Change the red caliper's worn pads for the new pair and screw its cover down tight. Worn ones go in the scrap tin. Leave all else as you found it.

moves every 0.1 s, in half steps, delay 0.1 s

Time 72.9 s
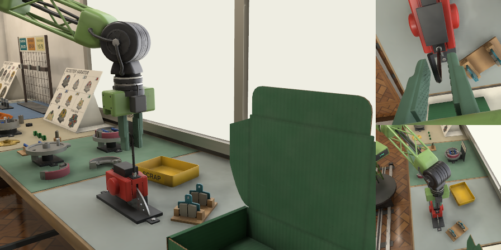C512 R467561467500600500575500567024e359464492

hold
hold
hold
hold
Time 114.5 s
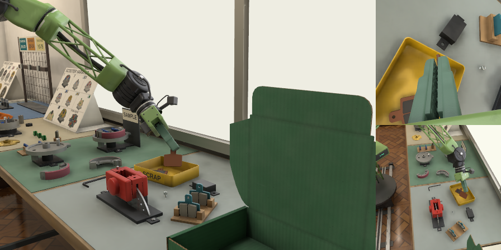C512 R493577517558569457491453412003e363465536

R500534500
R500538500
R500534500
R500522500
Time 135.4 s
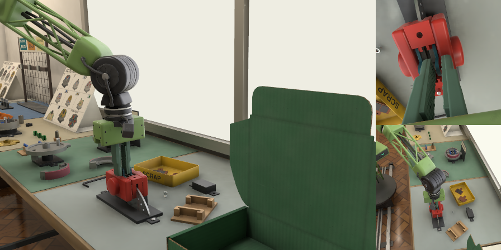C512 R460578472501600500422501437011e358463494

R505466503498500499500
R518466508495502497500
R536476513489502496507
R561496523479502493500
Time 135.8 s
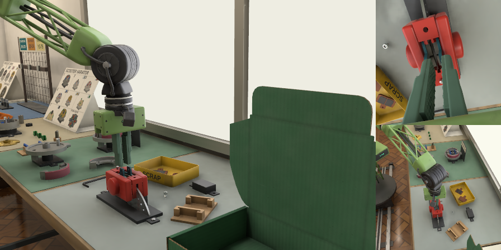C512 R461572472502600498422500438011e357461496

R581508532470502488517
R593520538468502484500
R598530539469502482518
R602534539469500478500
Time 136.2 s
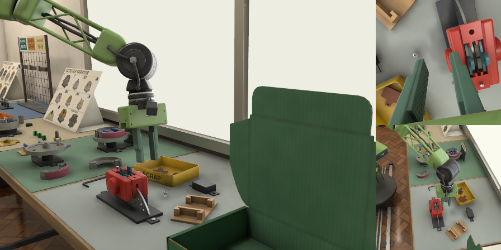C512 R477573478509597479421495439029e365468505

R605538543469498473514
R600540542473496474500
R591540537478494474500
R576540531483494477500
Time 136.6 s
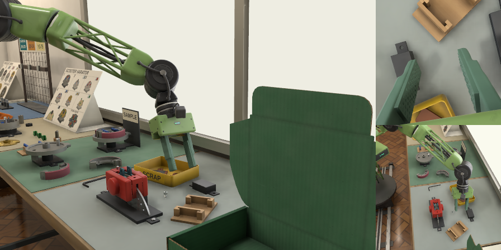C512 R499580487525588460420495440051e376482517

R559536526486494481500
R537526516491496488500
R517514507497498494500
R504506500
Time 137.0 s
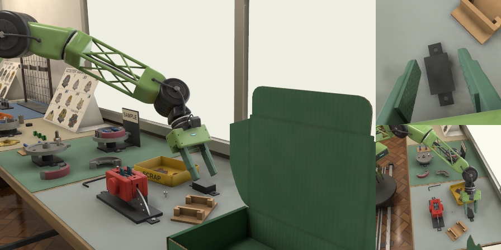C512 R512588493538580452422499437051e382492523

R502504501
hold
hold
R500508500
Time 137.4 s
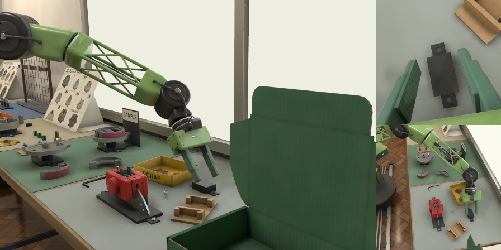C512 R513589493539579452422500437051e382492523

R500518500500500500496
R500528500
R500528500
R500522500
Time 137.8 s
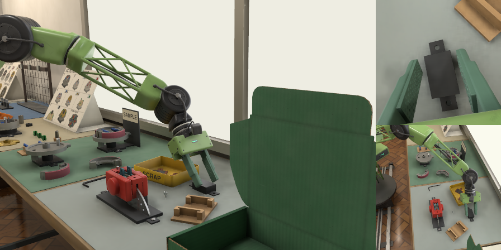C512 R513593493539579452422500437047e383494523

R500514500
hold
hold
R500502500500500500460
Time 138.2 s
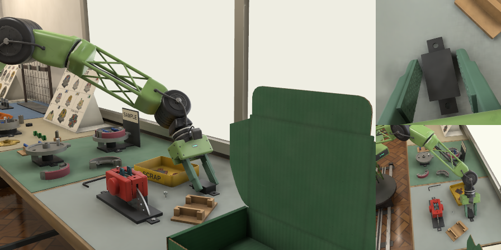C512 R513595493539579452422500437047e384495523

R500502500500500500460
R500500500500500500460
R500498500500500500464
hold
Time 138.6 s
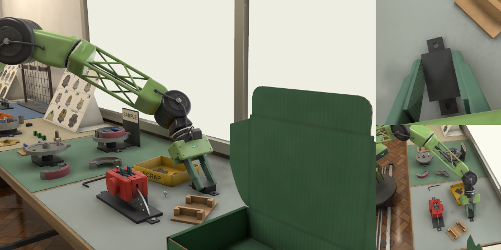C512 R513595493539579452422500437035e384495523

hold
R500494500
R500486500
R498474499
R490464497
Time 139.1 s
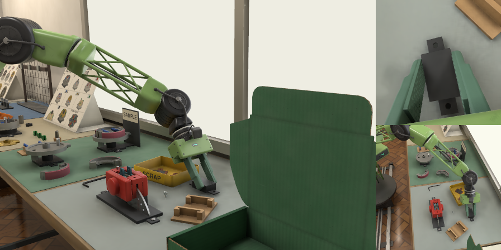C512 R513594493539579452422500437035e383495523

R475452488
R457444478
R440446468
R425450462
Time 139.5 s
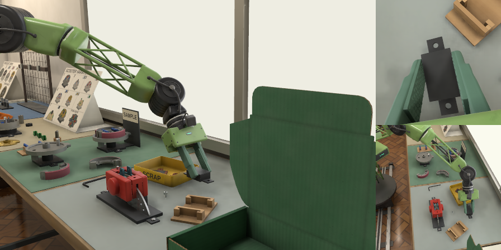C512 R507585490539579452422500437035e378485522

R413452456
R407454453
R407458453
R409466454
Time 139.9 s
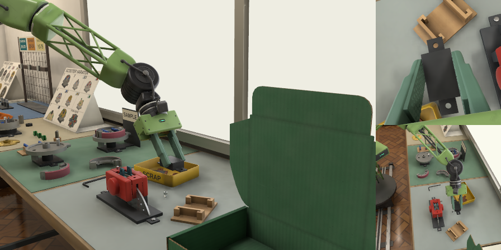C512 R490574481539579452423500437035e365467516

R413474456
R420482459
R439494470
R461504480
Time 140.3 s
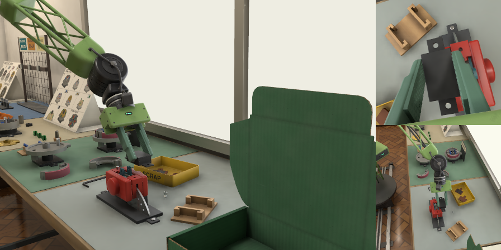C512 R471568472539579452423500437035e351453511

R481510489
R493508496
R500506500
hold
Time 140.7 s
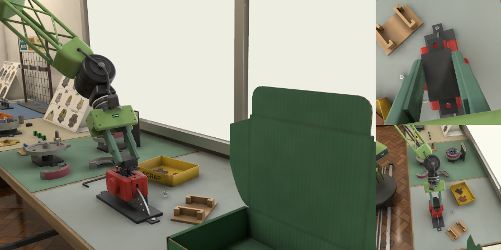C512 R465569469539579452422500437035e349450510

hold
hold
R500502500
R500504500
R500506500
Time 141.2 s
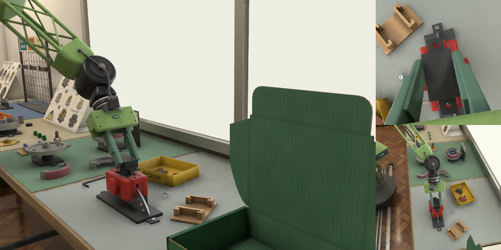C512 R465570469539579452422500437035e349450509

R499508502498500499500
R499508502
R500508500
R500508500
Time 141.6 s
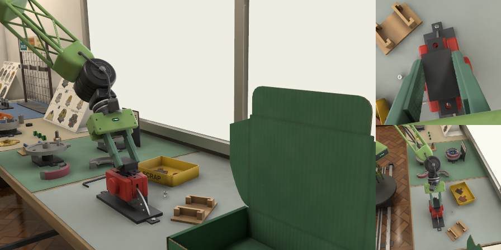C512 R465571469539578452422500437035e349451510

R500508500
R500508500
R500510500
R500506500
